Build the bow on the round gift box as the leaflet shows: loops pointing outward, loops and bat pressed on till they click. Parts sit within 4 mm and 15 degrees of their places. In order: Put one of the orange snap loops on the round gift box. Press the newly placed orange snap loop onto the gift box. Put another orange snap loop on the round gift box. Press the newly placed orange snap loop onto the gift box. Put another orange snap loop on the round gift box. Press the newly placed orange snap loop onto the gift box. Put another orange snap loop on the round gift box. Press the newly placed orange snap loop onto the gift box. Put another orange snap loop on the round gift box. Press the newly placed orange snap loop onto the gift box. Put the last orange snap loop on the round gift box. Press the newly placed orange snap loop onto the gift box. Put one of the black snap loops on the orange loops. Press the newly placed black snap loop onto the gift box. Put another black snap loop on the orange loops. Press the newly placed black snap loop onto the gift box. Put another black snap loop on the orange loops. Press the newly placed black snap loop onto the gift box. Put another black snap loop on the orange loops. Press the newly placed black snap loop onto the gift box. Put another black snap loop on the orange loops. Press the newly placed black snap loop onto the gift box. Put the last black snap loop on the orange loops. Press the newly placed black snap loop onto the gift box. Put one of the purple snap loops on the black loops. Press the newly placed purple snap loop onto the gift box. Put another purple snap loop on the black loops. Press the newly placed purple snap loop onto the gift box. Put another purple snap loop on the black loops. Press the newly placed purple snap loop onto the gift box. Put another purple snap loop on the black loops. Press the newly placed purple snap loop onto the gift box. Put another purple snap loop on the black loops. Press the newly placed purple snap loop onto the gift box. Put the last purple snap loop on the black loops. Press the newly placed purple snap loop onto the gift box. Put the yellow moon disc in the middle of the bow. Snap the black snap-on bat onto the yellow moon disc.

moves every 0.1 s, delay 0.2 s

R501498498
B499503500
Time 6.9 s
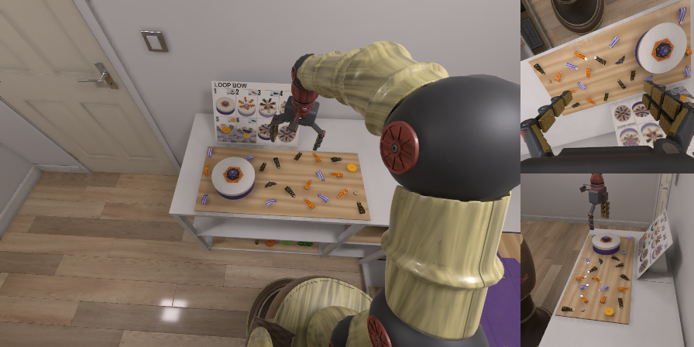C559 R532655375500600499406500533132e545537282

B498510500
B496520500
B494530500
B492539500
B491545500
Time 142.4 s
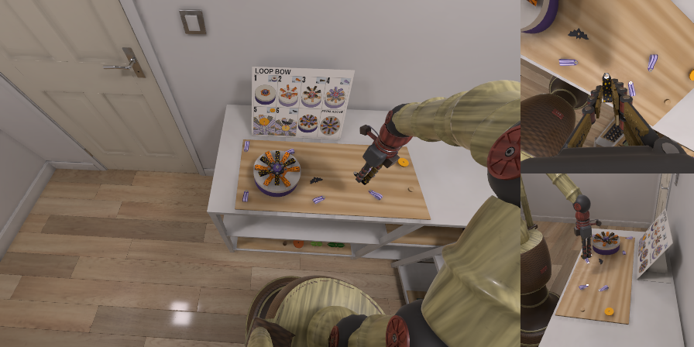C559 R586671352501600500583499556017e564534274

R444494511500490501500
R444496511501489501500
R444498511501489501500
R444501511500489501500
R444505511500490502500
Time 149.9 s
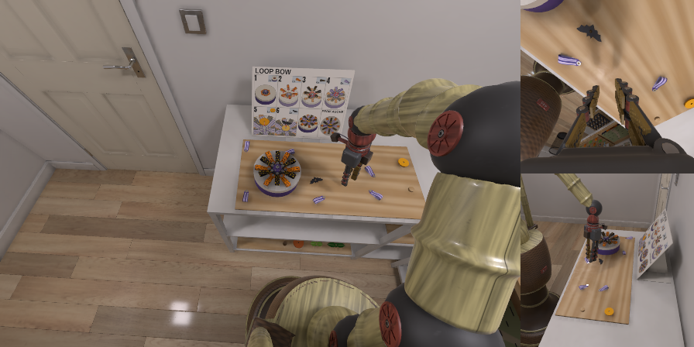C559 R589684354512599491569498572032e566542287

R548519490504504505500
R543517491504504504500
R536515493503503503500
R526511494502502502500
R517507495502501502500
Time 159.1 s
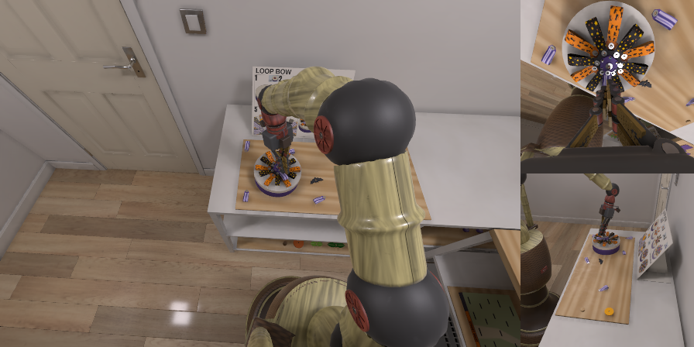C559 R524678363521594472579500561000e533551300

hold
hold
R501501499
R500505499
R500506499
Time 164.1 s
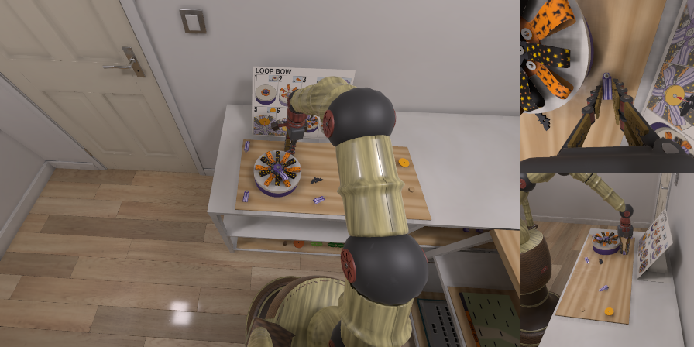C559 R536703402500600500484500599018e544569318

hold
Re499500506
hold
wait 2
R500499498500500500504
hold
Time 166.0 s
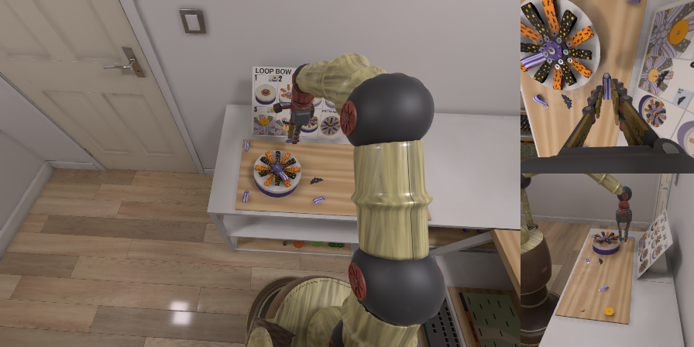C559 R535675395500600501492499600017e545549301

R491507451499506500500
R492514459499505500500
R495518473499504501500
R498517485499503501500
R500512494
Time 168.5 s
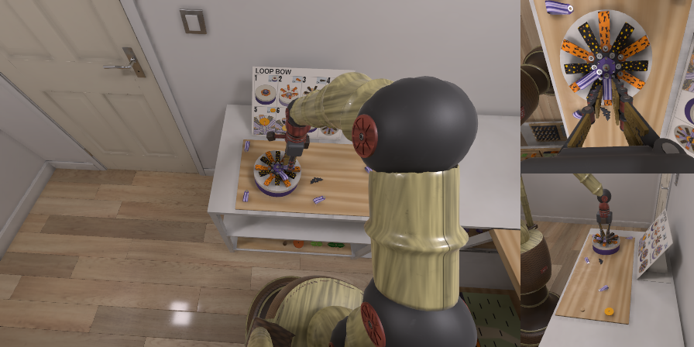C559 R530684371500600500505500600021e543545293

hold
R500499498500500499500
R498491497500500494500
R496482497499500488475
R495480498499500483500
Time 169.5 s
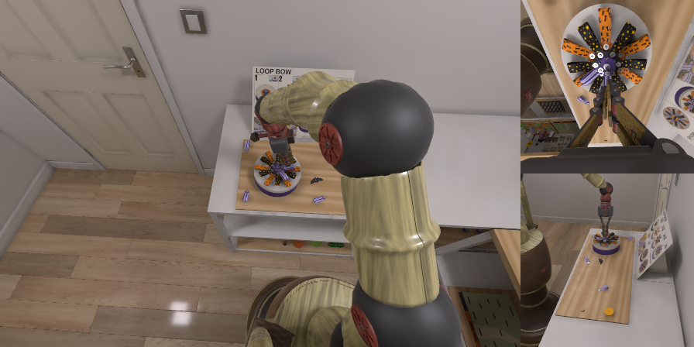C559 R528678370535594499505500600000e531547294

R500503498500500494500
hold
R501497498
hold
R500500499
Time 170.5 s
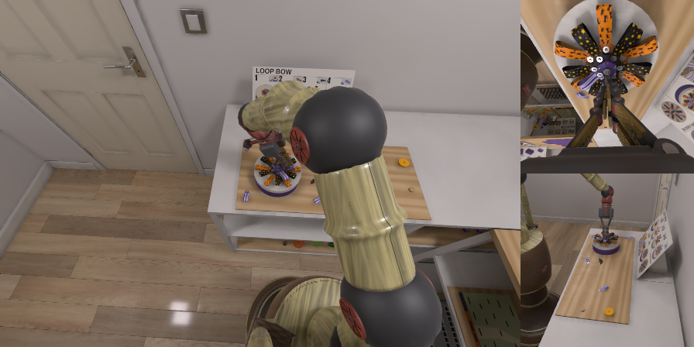C559 R528682370545589498505500600000e526551297

R502511495
R502512495
Re495506511
hold
hold
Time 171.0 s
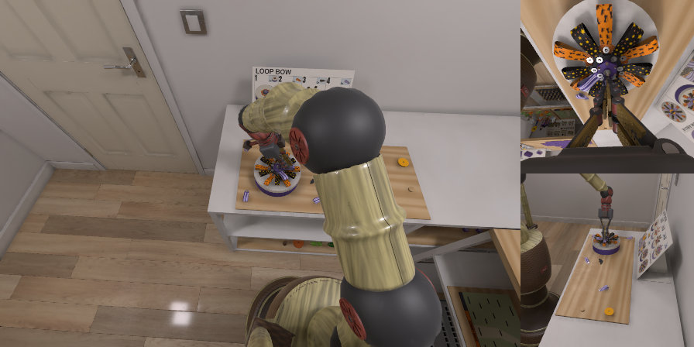C559 R527683371545589499505498600000e526552298

R501503497498500499532
R501494499
R503480499497496501500
R507465499497492503500
R521462498493484504500
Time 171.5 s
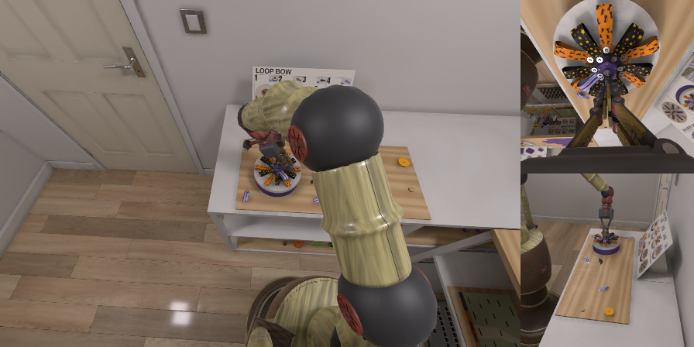C559 R527682370546589497505501600000e526551298

R534470500490477506500
R545485504488473507500
R551496505488471507500
R553506504489470507500
R553509504490469507500
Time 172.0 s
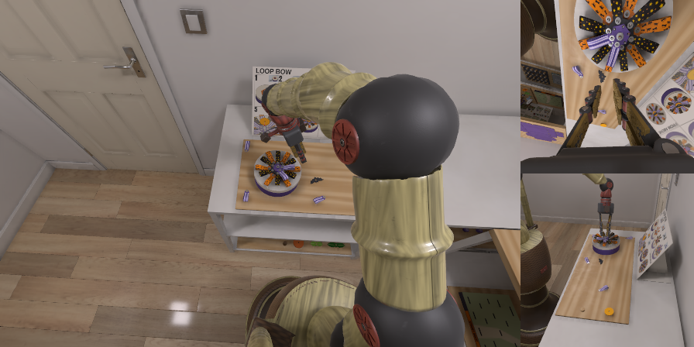C559 R542669372537593499469514594029e536542290

R552512503491469506500
R552514503491469506500
R551516503492468507500
R551517504493468507500
R551517503494468506500
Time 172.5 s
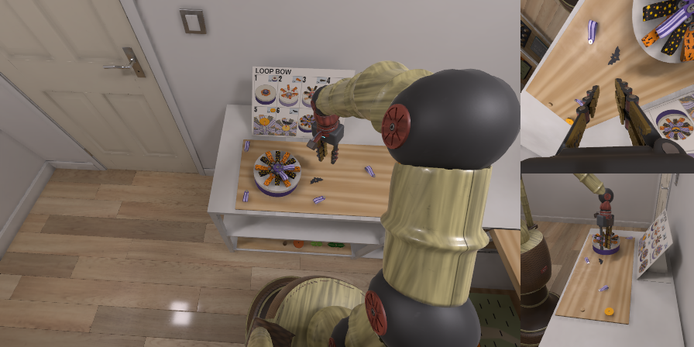C559 R571677374523597498419520556032e553543293

R550518503495468506500
R550519503496467507500
R550519503497467507500
R550519503497467506500
R548520503498468506500
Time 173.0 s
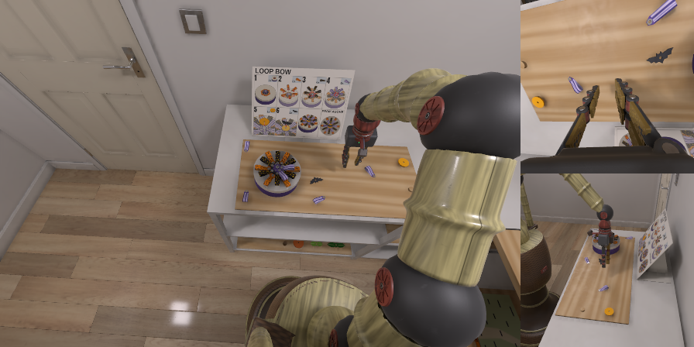C559 R597687376511599499401511501032e569549299

R543519503499471505500
R536516502500476504500
R526511501500482503500
R517506500500487502500
R508502499
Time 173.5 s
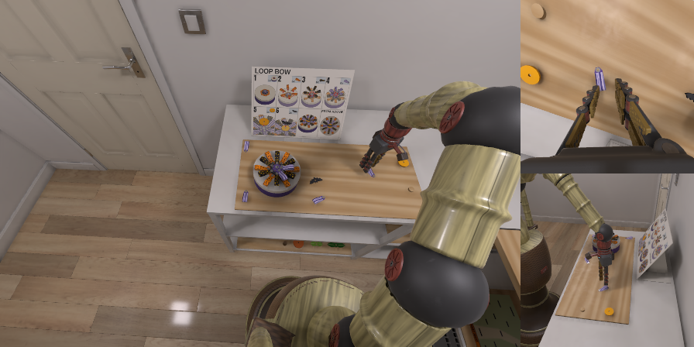C559 R615696378501600500409501459032e581557304

R503500499501498500500
hold
hold
hold
hold
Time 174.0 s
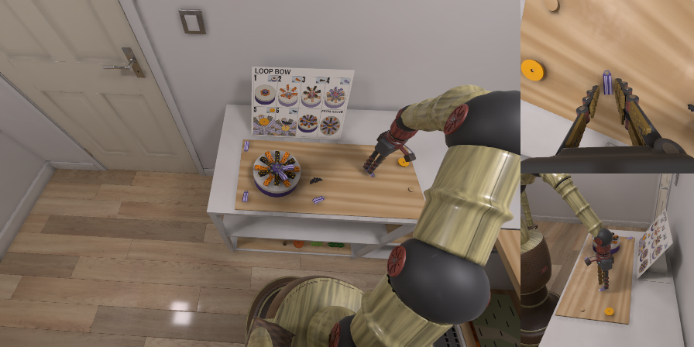C559 R619698378500600500413500451032e585559305

R499498499
hold
hold
R500499499
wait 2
R500505498500499500500
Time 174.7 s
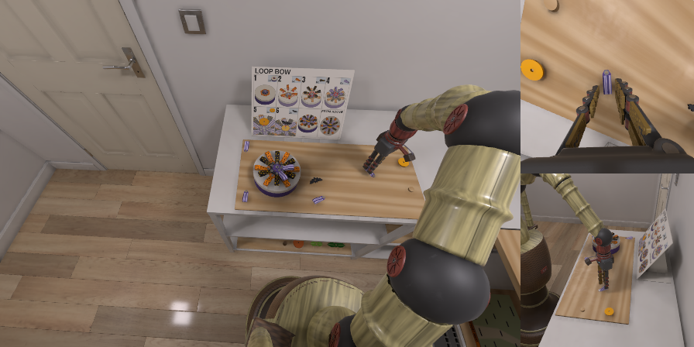C559 R618698378500600500413500451032e585559305

R500511498500497500500
R500513498
R500509499
hold
hold
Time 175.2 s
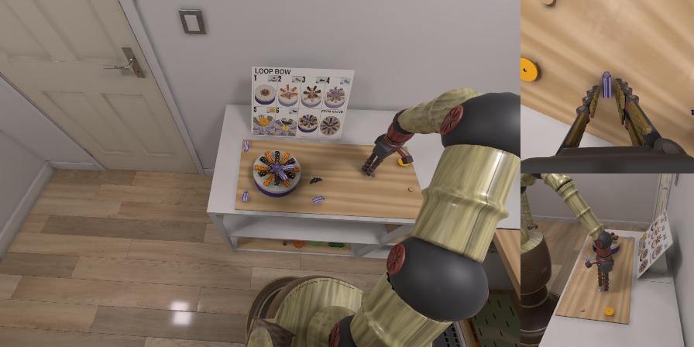C559 R618702378500600500414500449032e586561306

R500498499
R500499499500500500481
hold
hold
hold
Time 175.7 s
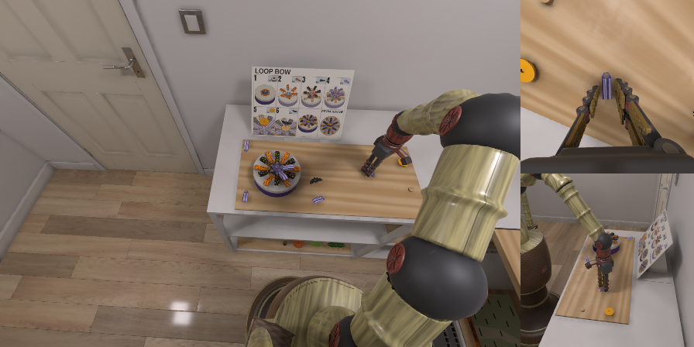C559 R618703378500600500414500449031e586562307

hold
hold
hold
R500498499500500500492
hold
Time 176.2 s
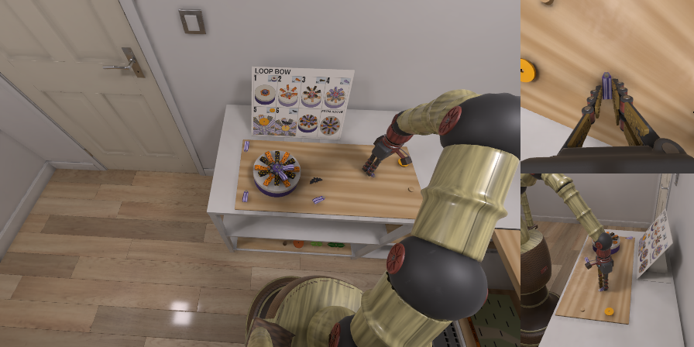C559 R618703378500600500414500449018e586562307

hold
hold
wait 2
R499488499500501500504
R495476499500503500500
R485466499501507500500
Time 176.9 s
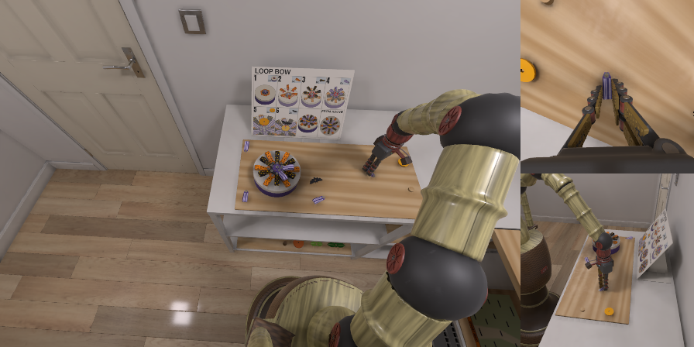C559 R618703378500600500414500449017e586562307

R472464499500512500500
R461467500500515500500
R454471501500516500500
R450476500499517501500
R449478500499517501500
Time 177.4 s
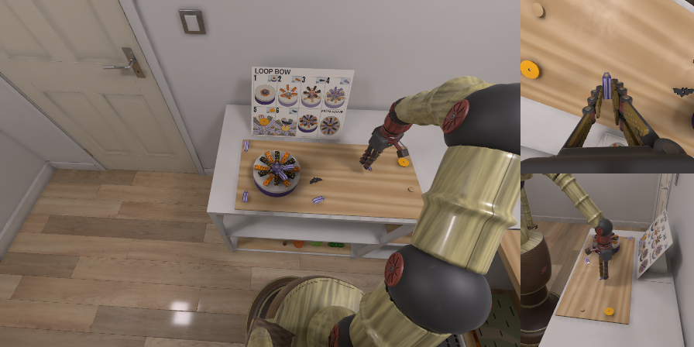C559 R608688379501600501407501463017e578553301

R448481500500517501500
R447483500500517501500
R447485500500517501500
R447487501500517501500
R447488501500516501500
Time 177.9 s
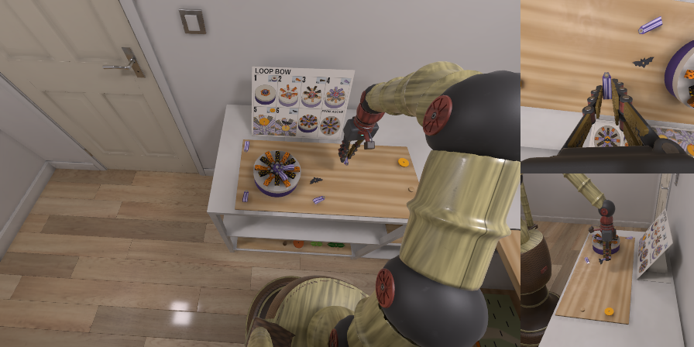C559 R582678379501600500400501492017e565545296

R446489500500516501500
R446490500501517502500
R446493500501517502500
R446496500500517501500
R447499500500516501500
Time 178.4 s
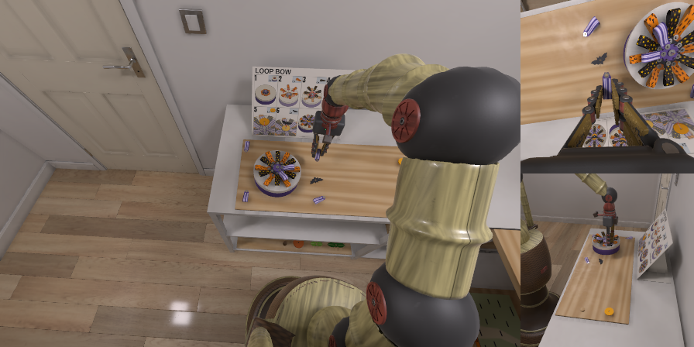C559 R552673380501600500403501525017e551542293

R451506500500515501500
R458512500500514501500
R473517499500511501500
R487517499501508501500
R497512499
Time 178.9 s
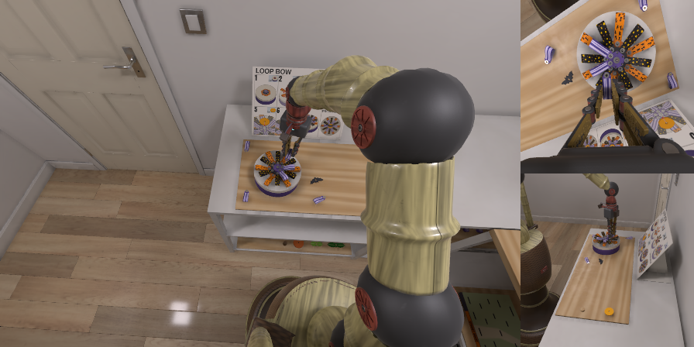C559 R527676380501600500413501550017e541545296

R500505499
hold
hold
hold
hold
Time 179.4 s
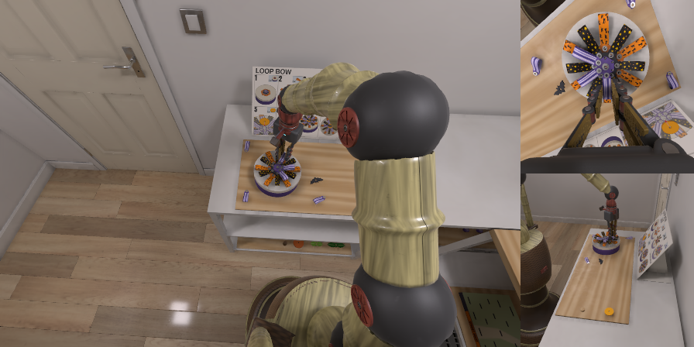C559 R525681380500600500416500554017e540547297

hold
R502498499
hold
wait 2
R501501498
R501504498
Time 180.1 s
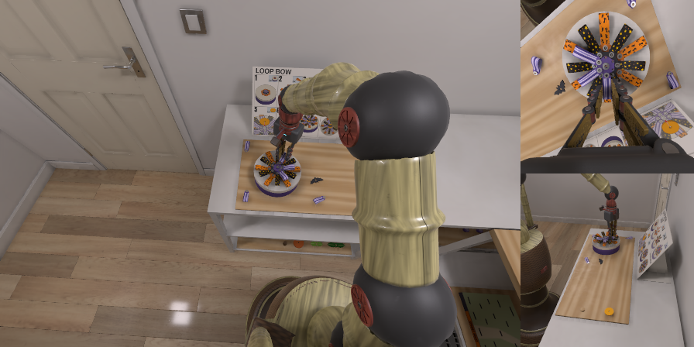C559 R526681380500600500416500554017e541547298

R501507498
R501507499500500500510
R501505499500500500508
hold
hold
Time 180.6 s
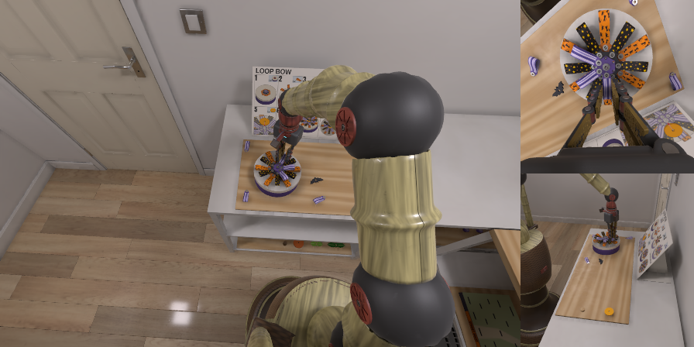C559 R526684380500600500416500554017e540548299

hold
hold
R500499497501500500500
R500490495505500497500
R499482493510500493475
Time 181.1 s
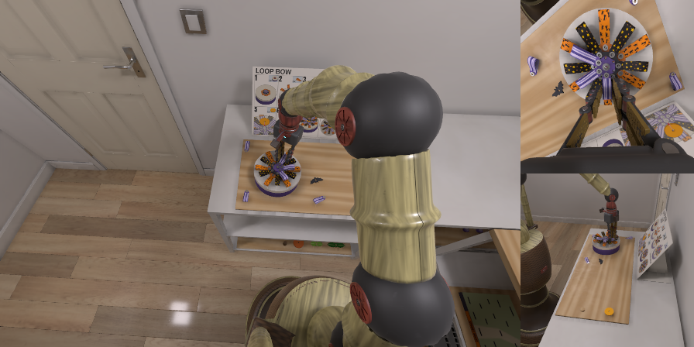C559 R526684380500600501416500554024e540548299

R498479493515500490500
R498486493516500489500
R498495495517500489500
R498501497516500490500
R498505497513500492500
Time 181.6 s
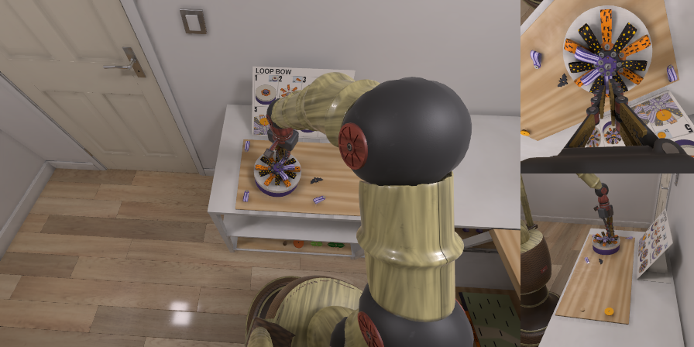C559 R525678378516596524416500554000e536541286

R499505497510500494500
R500503497506500496500
R500500498
hold
hold
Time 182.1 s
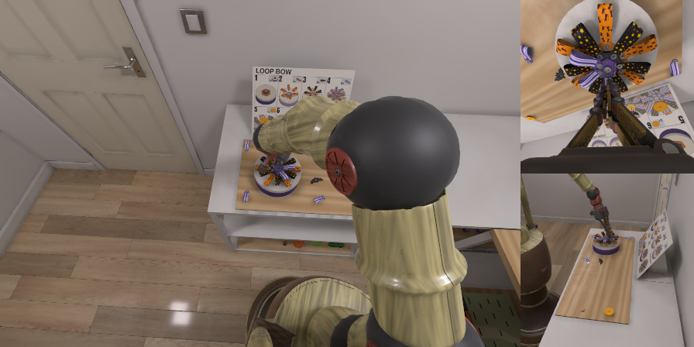C559 R524680377525589538416500554000e533542283

R501502499
R501505499
R501506498
R501504498
R501509495
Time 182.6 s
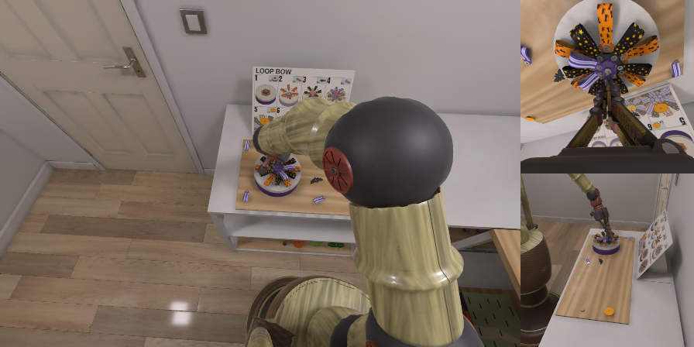C559 R524682377525589538416500554000e533543284

R502513493
R502514493
hold
hold
R502505497498500500532
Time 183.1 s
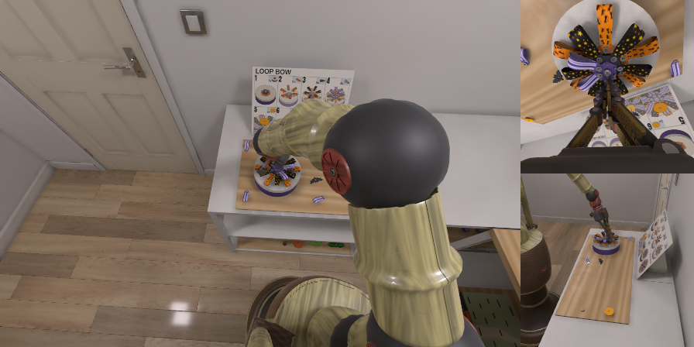C559 R524683378524588540416499554000e532544285

R501495499
R499481501498499500500
R495467504497498500500
R486466512494495501500
R476477521491492501500
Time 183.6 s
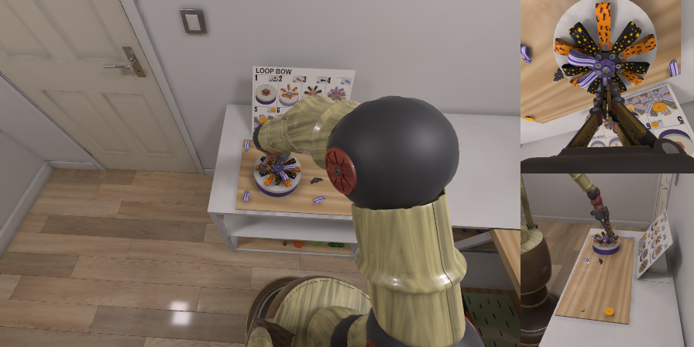C559 R524679377524590537415500553000e533542282

R468492530489491502500
R464502534489490503500
R464509533490490503500
R465512531490489504500
R466516530491489504500
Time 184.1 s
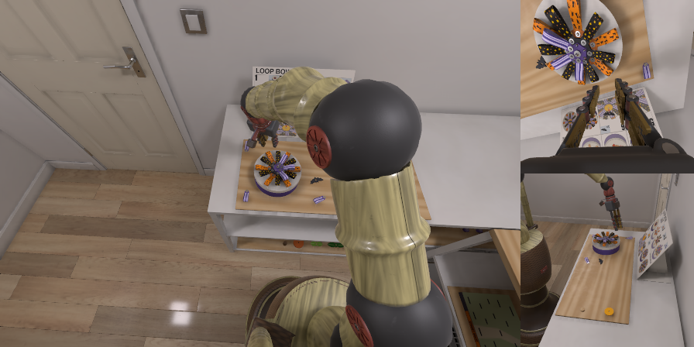C559 R509673391517596524409506540032e530545291

R467521530491489505500
R469527528491489505500
R472530525492490505500
R480531518493491505500
R487530511494492504500
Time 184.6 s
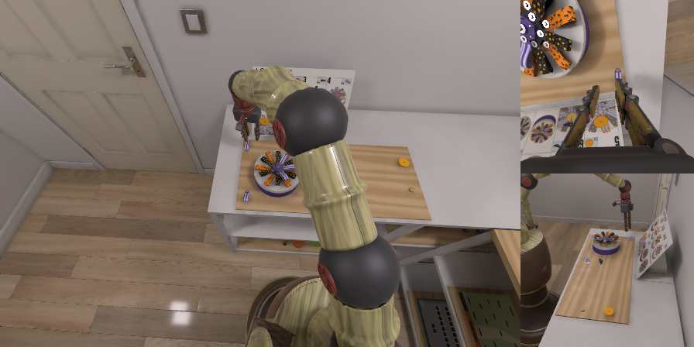C560 R491686408506600507402504519032e521568314

R495524504496494504500
R499516501498496503500
R501507499
R501501498
R501498498500500500500
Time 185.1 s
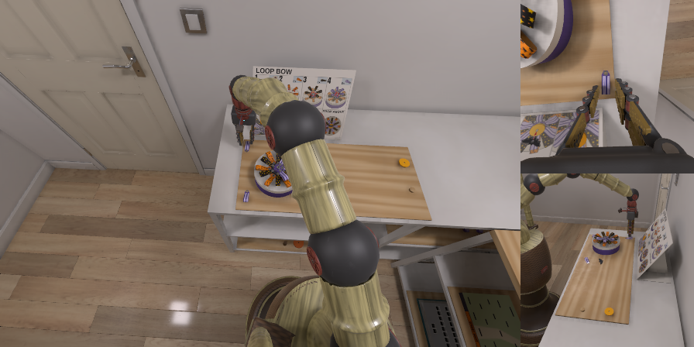C560 R487697411500600500400500510032e520579322

hold
hold
R502505499500502500500
R503511500500504500500
R503513499
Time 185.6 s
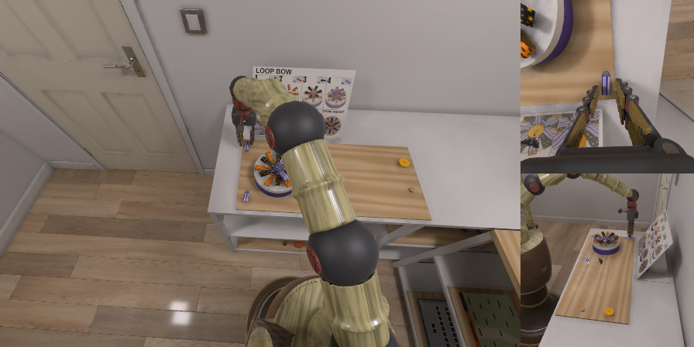C560 R487698411500600500401500511032e520580322

R501509499
hold
hold
R501497499
R501498499501500500481
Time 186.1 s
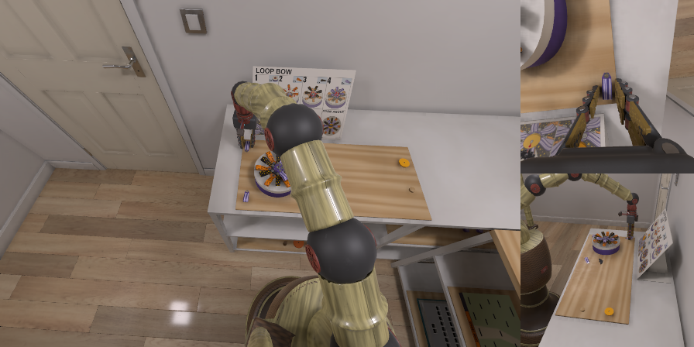C560 R488703411500600500401500513032e519582323

hold
hold
hold
hold
hold
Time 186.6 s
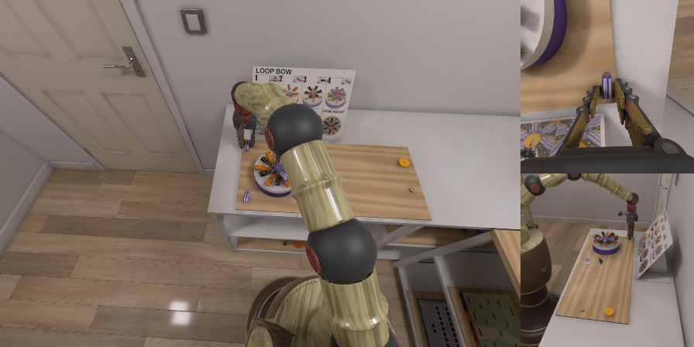C560 R488703411500600500401500513030e519582323

hold
hold
hold
R501498498500500500492
hold
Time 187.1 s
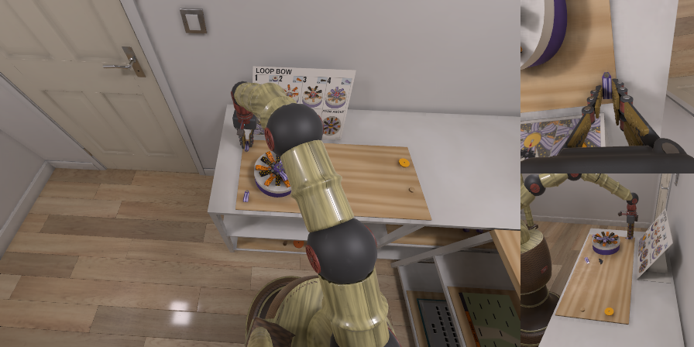C560 R488703411500600500401500513018e519582323

hold
hold
hold
R500498499500500500504
hold
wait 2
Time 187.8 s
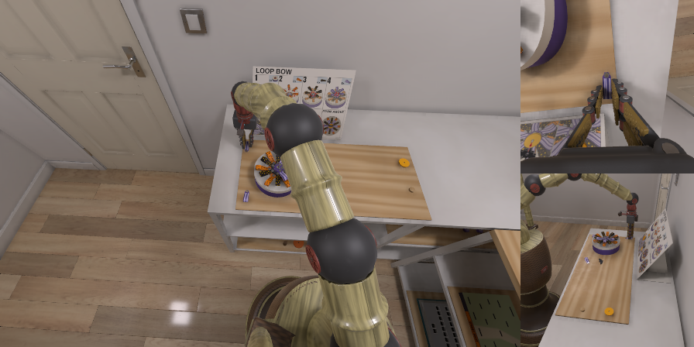C560 R488703411500600500401500513017e519582323

R501488498500500500504
R503477496500498500500
R508465491500493501500
R514462484500488500500
R519461478500485500500
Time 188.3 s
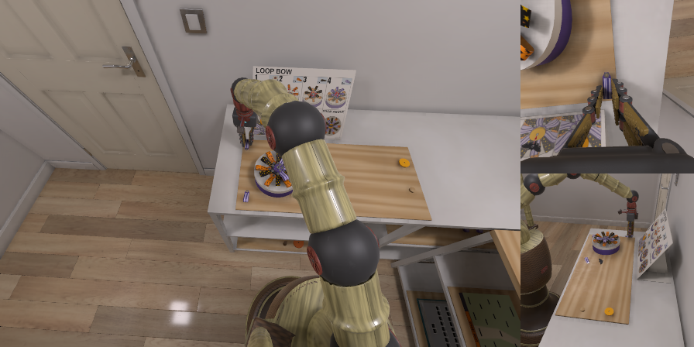C560 R488697410500600500401500511017e520579322

R523465472499484500500
R527470468499484500500
R530473467499484499500
R531477465499484499500
R531482464499483499500
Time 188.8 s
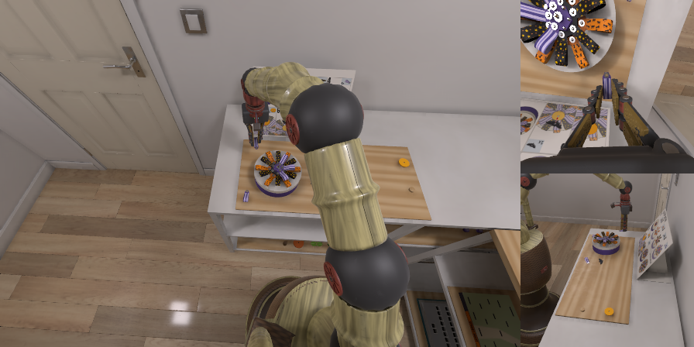C559 R499680398499600501401499484016e527561311

R530492465499484499500
R527502469499486499500
R518511479499490500500
R509514490500493500500
R502512497
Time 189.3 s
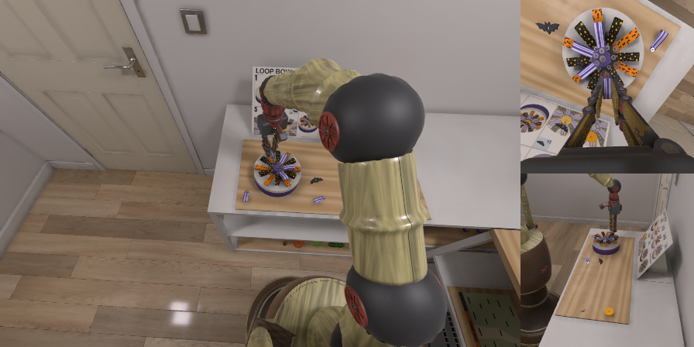C559 R513676382500600500409500458016e535548298

R500506498
R500500498500500500500
hold
hold
hold
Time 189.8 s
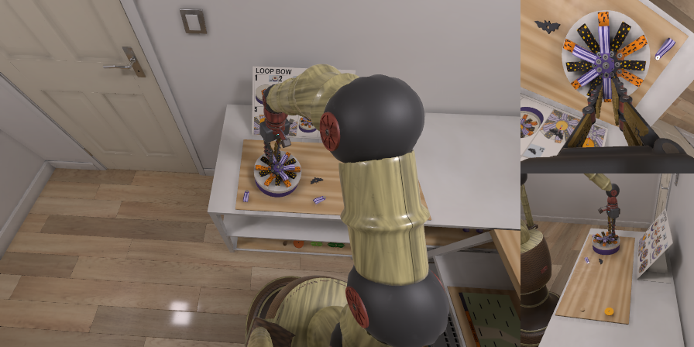C559 R514681381500600500411500455016e536548298

R501502499
R501505499
R501507498
R501506498500500500510
R501504498500500500508
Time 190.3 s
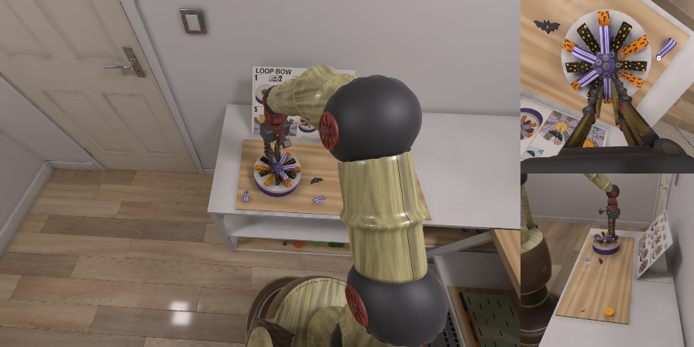C559 R514683381500600500411500455016e535549299

hold
hold
hold
hold
hold
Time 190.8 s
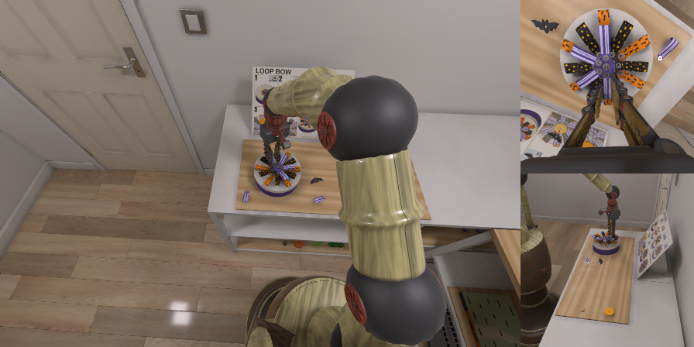C559 R514684381500600500411500455020e535550300

hold
R501499498501500500500
R503491496506500503500
R504482494512500506475
R505479493516500508500
R503485493517500509500
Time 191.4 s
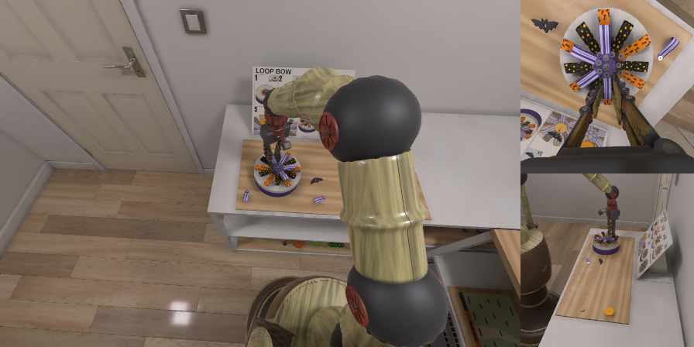C560 R515682380497600505411500455024e538545293

R502495495517500509500
R501502496517499509500
R502505497514500507500
R504505497510500505500
R502503498506500503500
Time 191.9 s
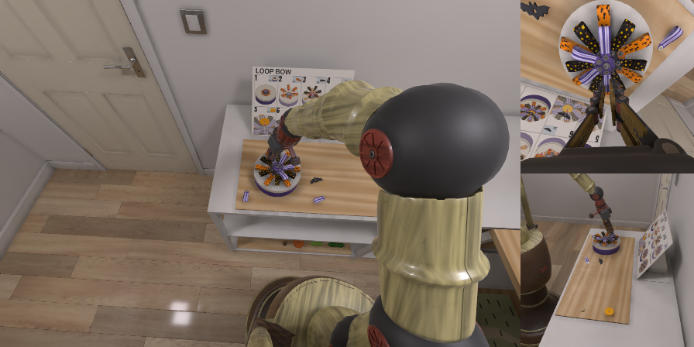C559 R516679378482592534411500454000e543540282

hold
hold
hold
R501502498
R501505498
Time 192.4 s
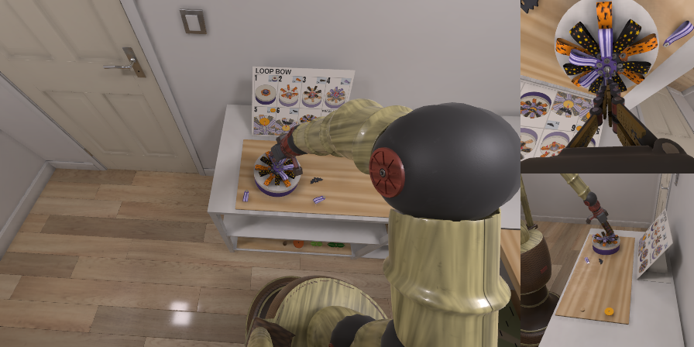C559 R516681378479589541411500454000e544542280

R501505497
R501504497
R501509494
R502514492
R502514492
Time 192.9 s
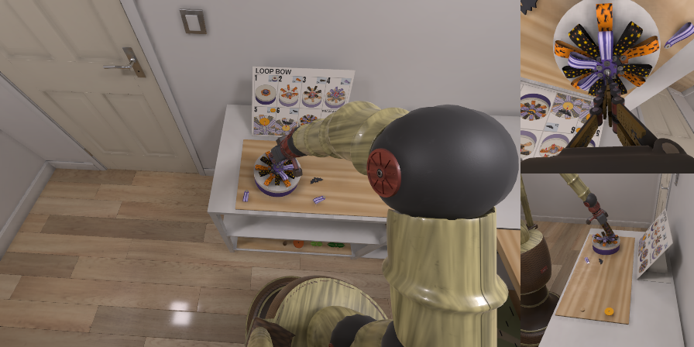C559 R516682378479589541411500454000e544543280

hold
hold
R501505496497500499532
R500495498498499499500
R501479498498495497500
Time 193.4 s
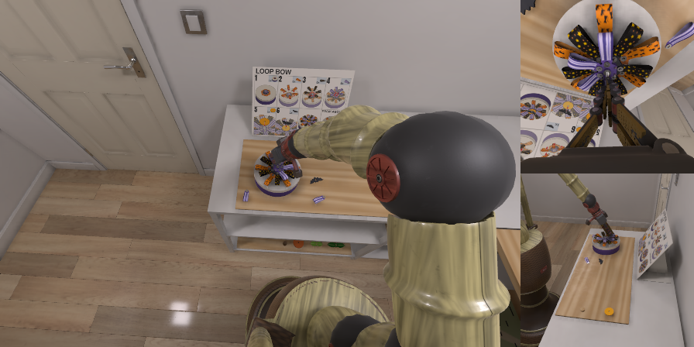C559 R517683379479588542411500455000e544544280

R505464495499490494500
R517461486499482490500
R529470476498474486500
R539485470497469484500e511488485
R544499467496467484500e511493491
